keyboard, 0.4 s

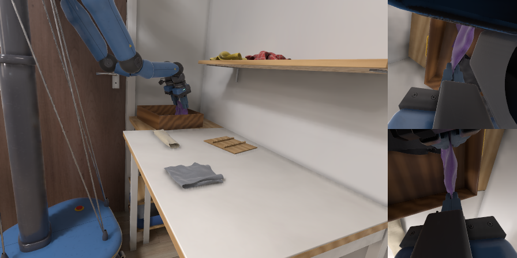R -33 209 1319, 28 93 24, 70 -37 61, 4. L -94 206 1414, 28 93 24, -70 37 -61, 7. Base. Camera 336, 2 25 97, 100 -8 0

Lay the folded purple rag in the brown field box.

R> a15 f14 s10 k1 j2 x2 L> a14 f13 s9 k1 j2 x1
